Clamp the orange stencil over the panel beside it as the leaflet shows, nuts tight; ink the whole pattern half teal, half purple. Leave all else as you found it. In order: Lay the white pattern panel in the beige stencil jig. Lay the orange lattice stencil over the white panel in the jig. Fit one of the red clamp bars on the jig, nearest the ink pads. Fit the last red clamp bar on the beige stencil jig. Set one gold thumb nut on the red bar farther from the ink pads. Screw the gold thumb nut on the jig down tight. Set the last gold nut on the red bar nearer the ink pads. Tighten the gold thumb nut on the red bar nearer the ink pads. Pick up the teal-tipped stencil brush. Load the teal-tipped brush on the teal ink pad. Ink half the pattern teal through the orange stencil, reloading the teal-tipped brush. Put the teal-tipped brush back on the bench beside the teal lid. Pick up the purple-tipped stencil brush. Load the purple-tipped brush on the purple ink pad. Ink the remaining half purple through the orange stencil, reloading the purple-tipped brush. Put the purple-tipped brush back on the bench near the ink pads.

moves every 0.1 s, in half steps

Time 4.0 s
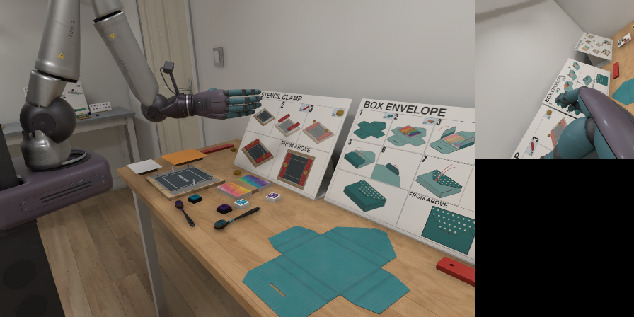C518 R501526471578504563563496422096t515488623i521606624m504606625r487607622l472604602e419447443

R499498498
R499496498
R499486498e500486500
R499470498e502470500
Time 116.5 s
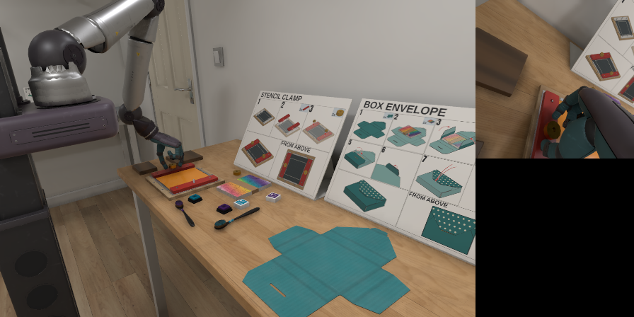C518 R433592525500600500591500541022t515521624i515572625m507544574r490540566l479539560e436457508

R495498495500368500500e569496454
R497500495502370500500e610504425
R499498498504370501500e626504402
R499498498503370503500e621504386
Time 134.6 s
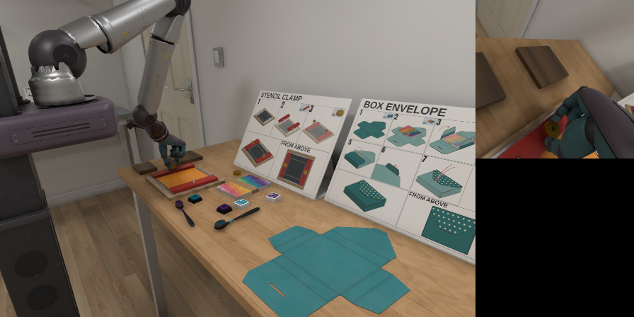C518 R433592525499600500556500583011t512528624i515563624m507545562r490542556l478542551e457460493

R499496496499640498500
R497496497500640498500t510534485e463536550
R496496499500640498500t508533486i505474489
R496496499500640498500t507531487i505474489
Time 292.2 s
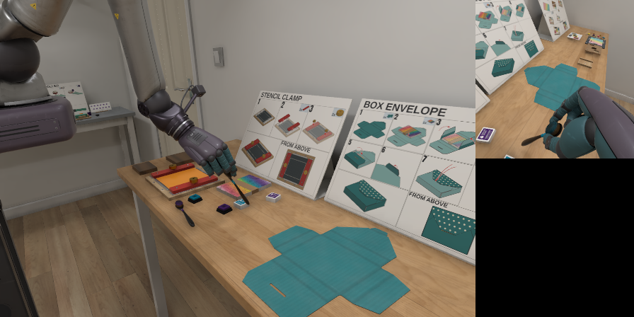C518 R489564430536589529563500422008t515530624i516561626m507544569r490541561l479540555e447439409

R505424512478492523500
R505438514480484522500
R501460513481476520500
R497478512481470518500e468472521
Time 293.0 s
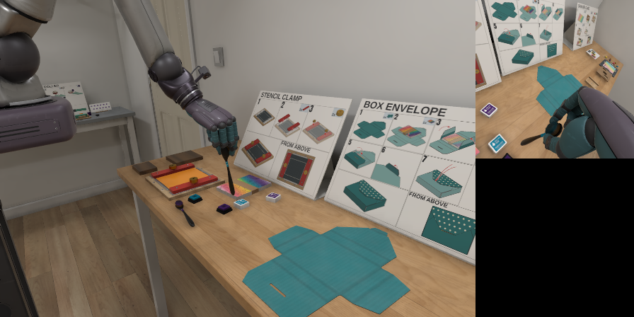C518 R488554434509599513584499446008t515530624i516561626m507544569r490541561l479540555e433422422

R495500513481462510500
R495498511481462510500
R495498513480462507500
R493498513480462507500
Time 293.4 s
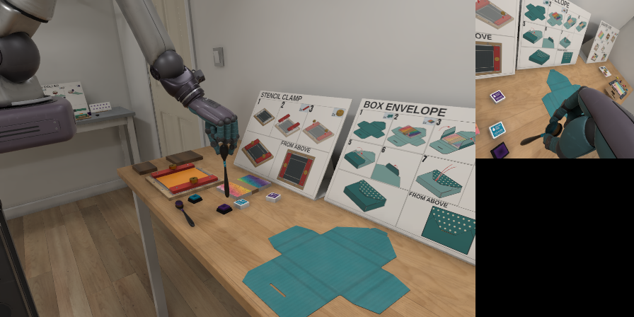C518 R487554436502600502595499467008t515530624i516561626m507544569r490541561l479540555e432421425

R493498513480462505500
R491498512480462505500
R491500512479462503500t501504499r500500499
R491500512479464503500
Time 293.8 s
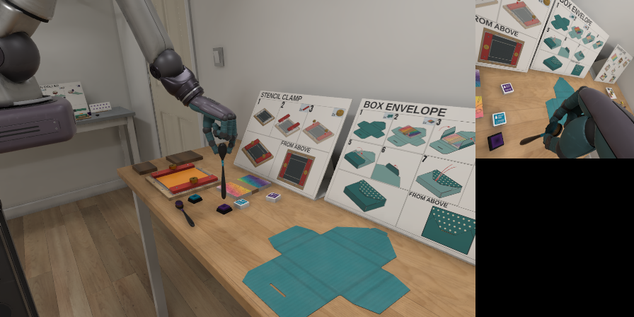C518 R486554438500599490600499490008t515530624i516561626m507544569r490541561l479540555e431420428

R493500513479464501500
R492500515480462499500
R490500514480462497500
R491500512478464497500
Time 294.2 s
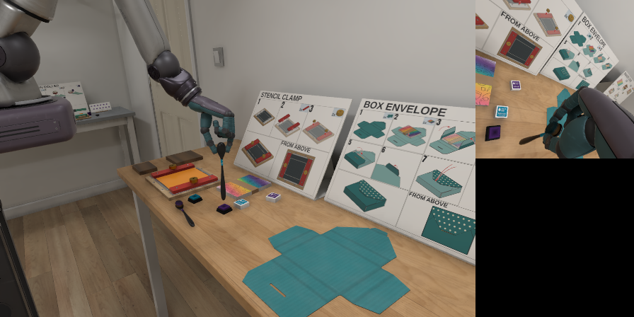C518 R485554440504597478599499513008t515530624i516561626m507544569r490541561l479540555e431420430

R491500512480466497500
R491500510482470498500e503502505
R492498506488478499500
R495498503492486500500
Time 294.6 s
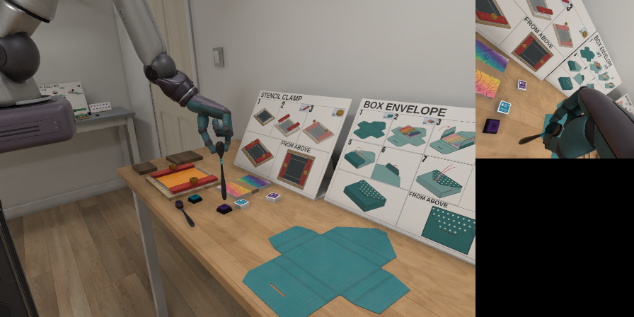C518 R484554442510595469596500530008t515530624i516561626m507544569r490541561l479540555e431420432

R498498501496492499500
hold
hold
hold
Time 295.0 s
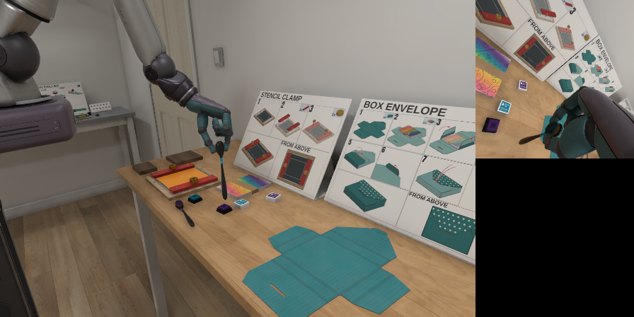C518 R484554442511594468595500532008t515530624i516561626m507544569r490541561l479540555e431420432

B499501500
B493507500
B483518499
B475527499
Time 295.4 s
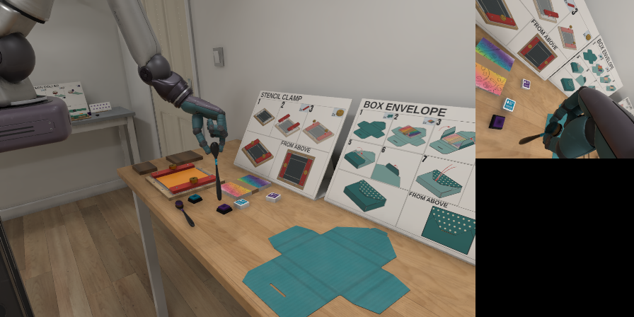C518 R478555443511594468595500532008t515530624i516561626m507544569r490541561l479540555e426420433

B473529499
B478524499
B488512500
hold
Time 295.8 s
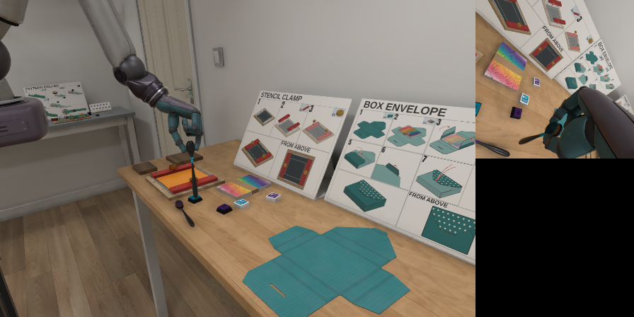C518 R465554446511594468595499532008t515530624i516561626m507544569r490541561l479540555e413420436

hold
hold
hold
hold
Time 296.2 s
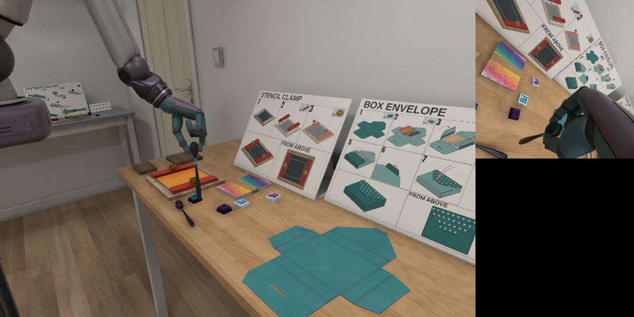C518 R467554446511594468595500532008t515530624i516561626m507544569r490541561l479540555e414420436

hold
hold
hold
hold
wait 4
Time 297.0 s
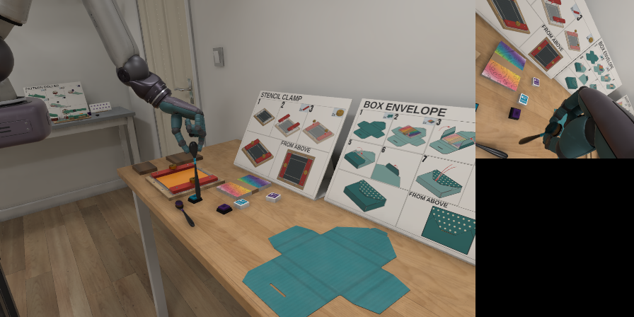C518 R466554446511594468595500532008t515530624i516561626m507544569r490541561l479540555e413420436

R500504500494500499500
R500510502490500498500
R499522506481500493500
R497532505473500491500
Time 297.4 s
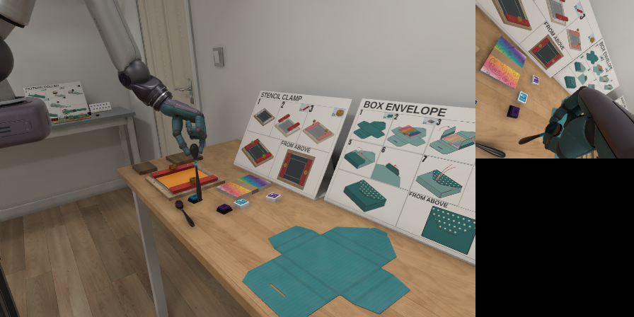C518 R467556446512592463595500532008t515530624i516561626m507544569r490541561l479540555e415422439

R496546509468500490500
R495554511466500489500
R491560520473500491500
R487562526483500494500
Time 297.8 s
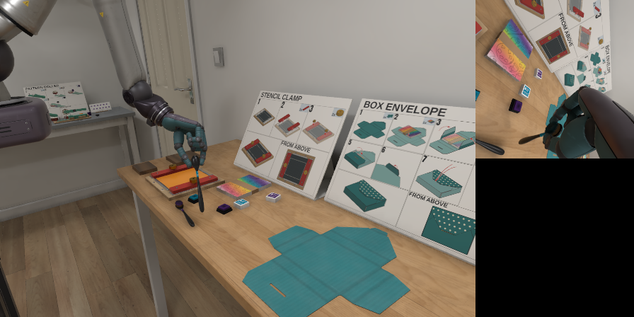C518 R466566448518582446595500532008t515530624i516561626m507544569r490541561l479540555e422433454

R484562537497500497500
R482562545506500501500
R481560551516500504500e532550512
R481560551521500507500
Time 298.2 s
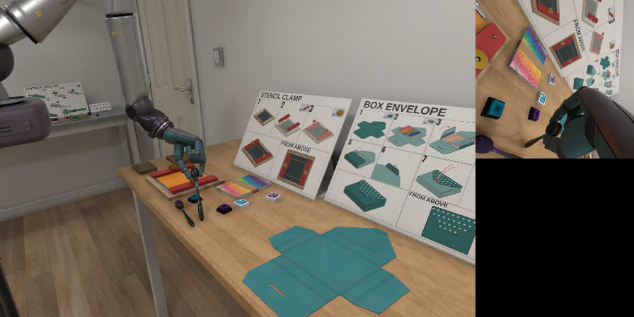C518 R463577456517584449595500532008t515530624i516561626m507544569r490541561l479540555e428443461

R484558548525500508500
R486554540525500508500
R488542530521500505500
R491528520516500504500
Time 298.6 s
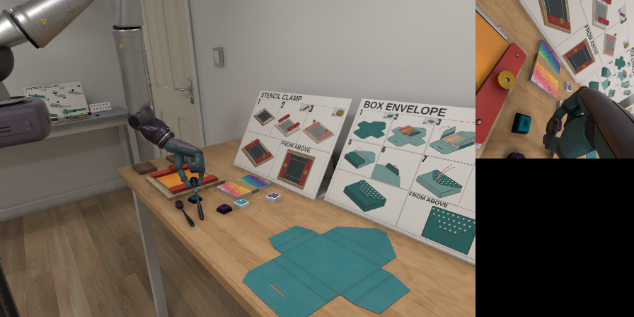C518 R461586464513591460595500532007t515530624i516561626m507544569r490541561l479540555e433450459

R495514511
R497506503
hold
hold
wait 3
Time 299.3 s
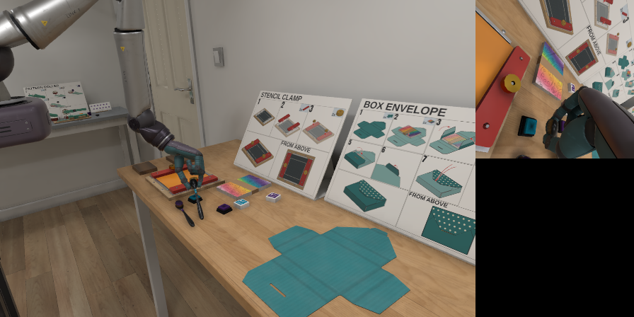C518 R460587465513592462595500532007t515530624i516561626m507544569r490541561l479540555e434452459

R500498498
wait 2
R501506496508500502500t501506499i500494498m500500499l500500499
R501516496515500506500i501493498m500500498r499501499
R501526494525500508500r499501498
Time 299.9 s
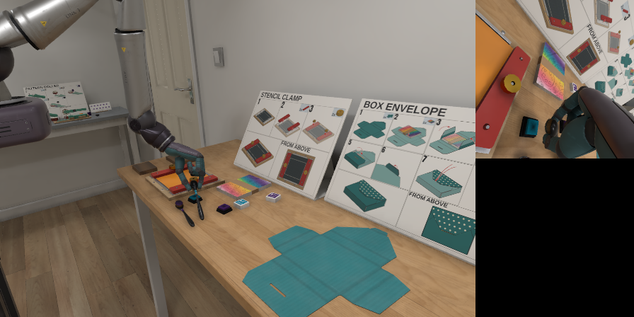C518 R461589465511594467595500531007t516530624i516561626m507544568r490541560l479540554e435453456

R501530496531500510500t501507498m500500498l500500499
R501526496531500510500
R499518496525500508500t501505499i501495499
R499508498t500501500i500498500
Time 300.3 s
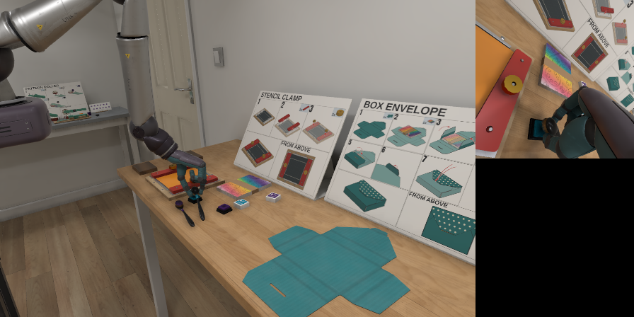C518 R461594465506598483595500531007t516531624i516561626m507544566r490542559l478540554e440456444

R498504500508500502500t500498500i500501500m500500501l500500501
R498500500t500497500i500503500
Rt500495500i500505500
Rt499495500i499507500m500499503r500500502l501499502
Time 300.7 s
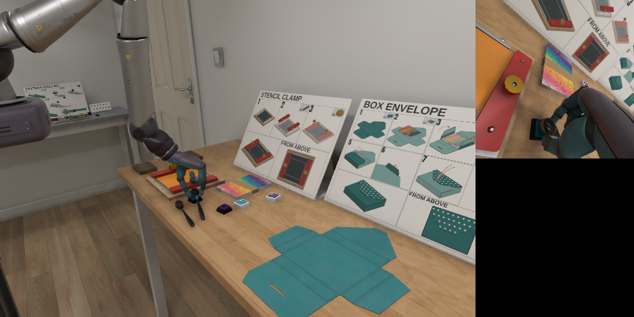C518 R461594465505599485595500531013t516526624i516565626m507544567r490542559l478540554e441457442

Rt499498500m499499505l501498503
Rm499500505l501499504
Rm500499503r500500502l501499502
R499500498508500502500m500500502l500500502
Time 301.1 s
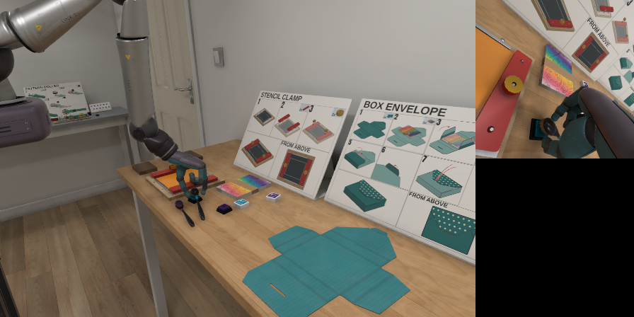C518 R461594465505599485595500531016t515525624i515569626m506543573r490541562l479539558e441457442

R499500496515500506500m500500502r500500502
R500498494527500509500r500500502
R501498494534498511500r500500502l501500501
R502498492540500512500
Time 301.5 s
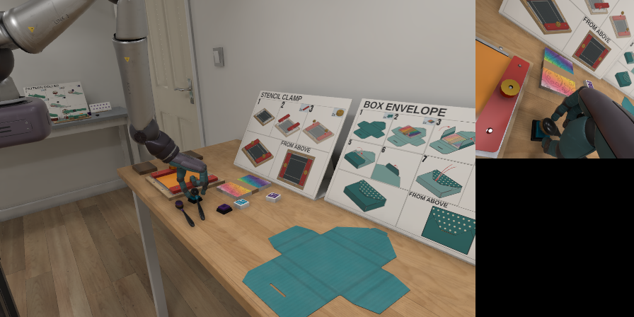C518 R461594465500600501595500532016t515525624i515569626m506543574r490541564l479539559e443458430

R502498492542500513500r500499501e495536346
R500498492544500515500r500499501e484548335
R500498492544500515500
R502498492542500513500r500499501
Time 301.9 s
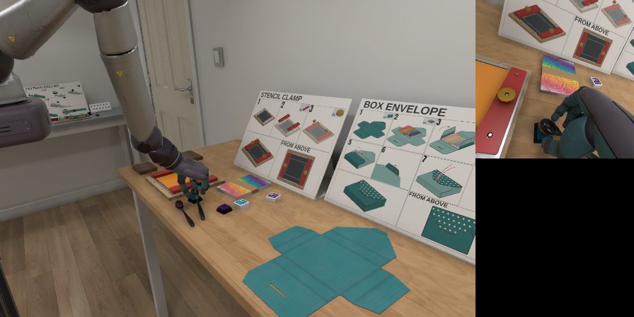C518 R461594465491596526595501532016t515525624i515569626m506543574r490540565l479539560e441465403

R501500494540500512500
R501500494534500511500r500500501
R500500494527500509500
R499498496517500504500
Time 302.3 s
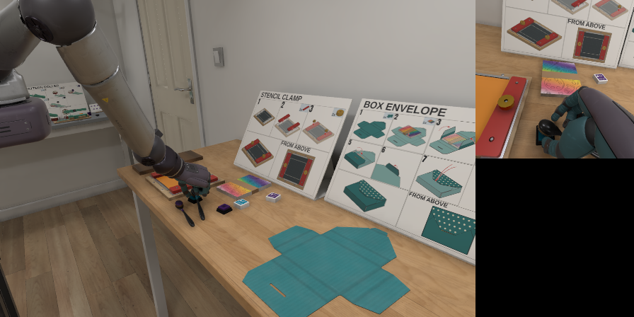C518 R461594464485589544595501532016t515525624i515569626m506543574r490540566l479539560e433478380

R498498500
hold
Rt500505500i500493500
hold
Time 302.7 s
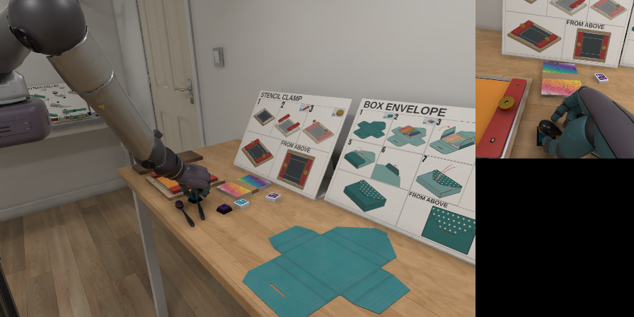C518 R461594465485587546595500532012t515527624i515566626m506543574r490540566l479539560e430481376

Rt500505500i500493499
Rt500504500i501492499
Rt500502499i501495499
Rt500507498i501492498m500500498r500500498l500501498
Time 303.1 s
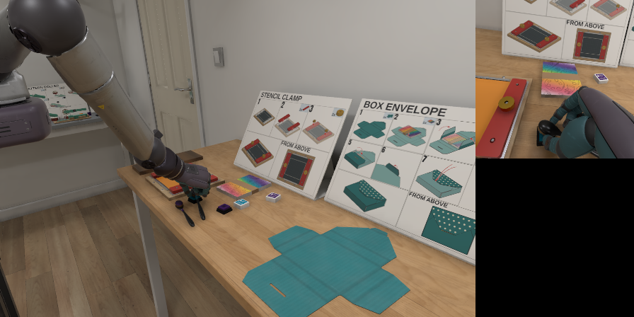C518 R461594464485587546595500532009t515529625i516561626m506543574r490540566l479539560e430481376

Rt501511497i502490497m500500497r500500497l501500497
Rm500500497r500500497l501500497
Rt502512497i502489497m500500497r500500497l501500497
Rm500500497r500500497
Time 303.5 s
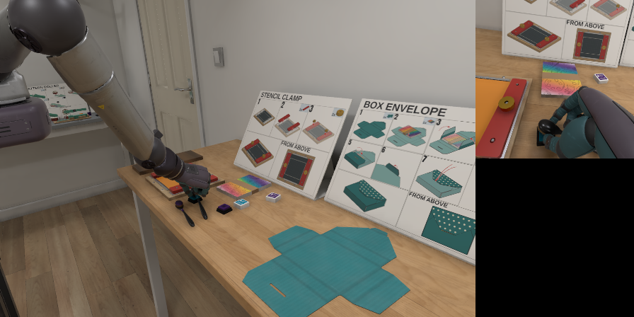C518 R461594465485587546595500532006t515531624i516560626m506544570r490540562l479539556e430481376

Ri501489496m500500497r500500497l500500498
Rt501512497m500500497r500500497l500500498
Ri501488496m500500497l500500498
Rt501513496m500500497r500501497l500501498
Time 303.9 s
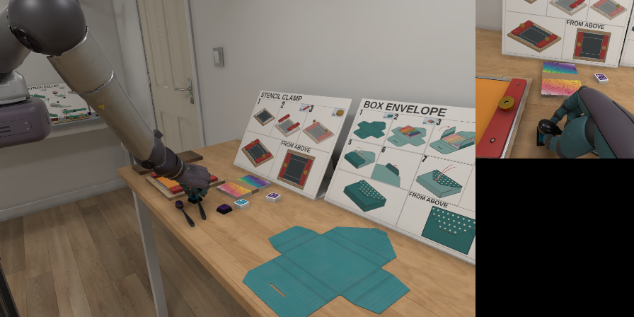C518 R461594464485587546595500532006t515531624i516560625m506544567r490540559l479539553e430481376

Rm500500497l500501498
Ri502488496m500500497
Ri502487496m500501498r500501499l500501499
R498498501m500501498
hold
Rt501513496i502486495r499501499l500501499
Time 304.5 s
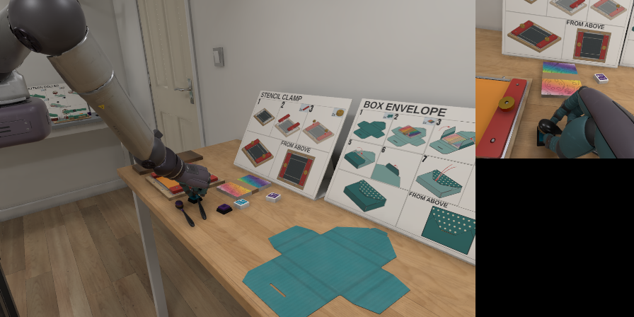C518 R461594465485587546595500532006t515531624i516560626m507545563r490541557l478541551e430481376

Rt502514496
Rr500501499
hold
R498498501496500499500
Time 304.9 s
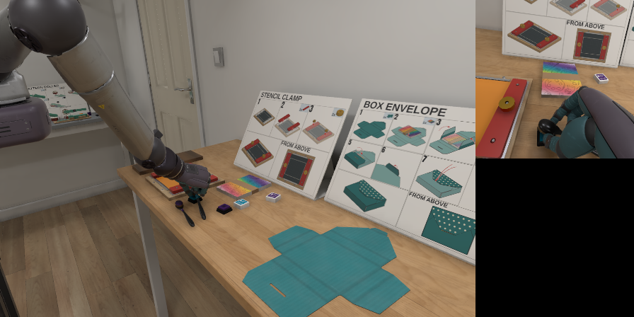C518 R461594465485587546595500532006t516531624i516560625m507545562r490542556l478542551e430481376

R497498503489500495500
R497500505479500493500
R495502505471500491500
R497502505473500491500
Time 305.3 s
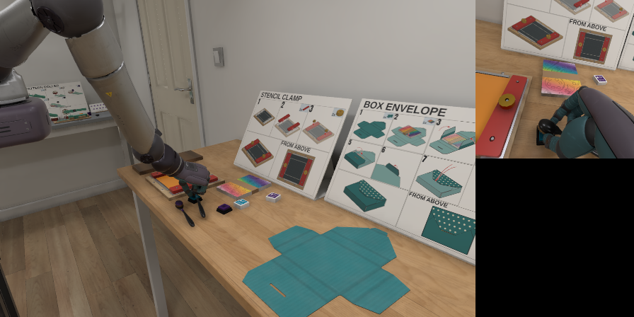C518 R461594465488592537595500532006t516531624i516560625m507545562r490542556l478542551e436474387

R498504501481500493500
R498506500
hold
R499500498
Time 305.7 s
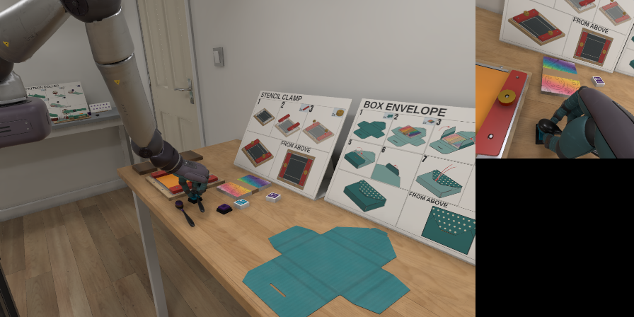C518 R461595465490595530595500532006t516531624i516559625m507545562r490542556l478542551e440469396

R498494500
R498492500
hold
R498498500
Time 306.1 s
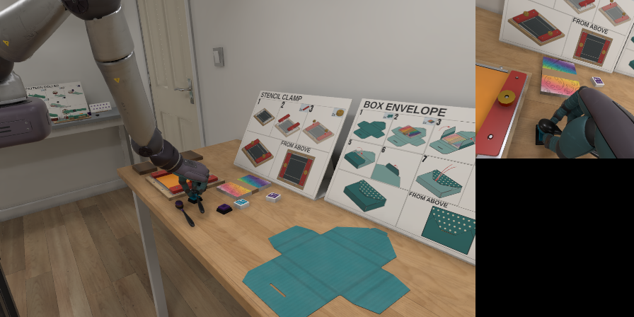C518 R461594465490595529595500532006t516531624i516559625m507545562r490542556l478542551e439468396

R498506500
R498508500
R498506500
hold
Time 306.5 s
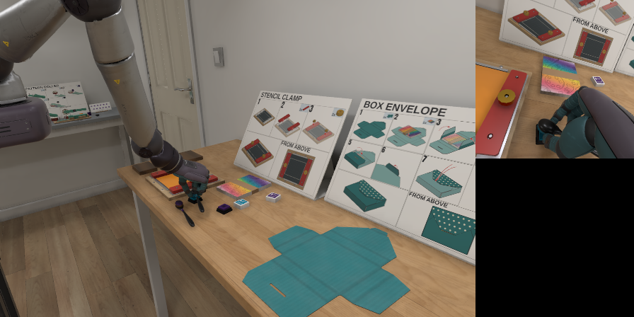C518 R461595465490595529595500532006t516531624i516559625m507545562r490542556l478542551e440469396

hold
hold
Rt500514496
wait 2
R498502500504500501500
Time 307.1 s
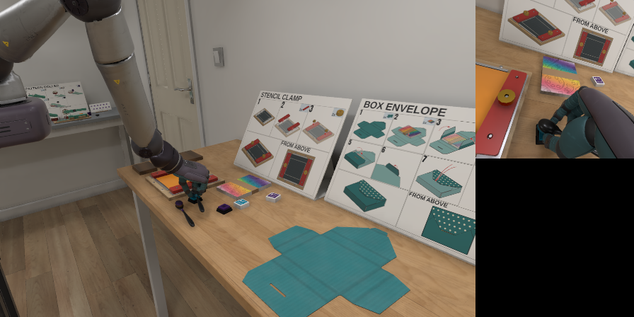C518 R461595465490595529595500532006t516531624i516559625m507545562r490542556l478542551e440469396

R499502498509500504500
R499502496519500507500
R498500493527500509500
R498500493525500508500
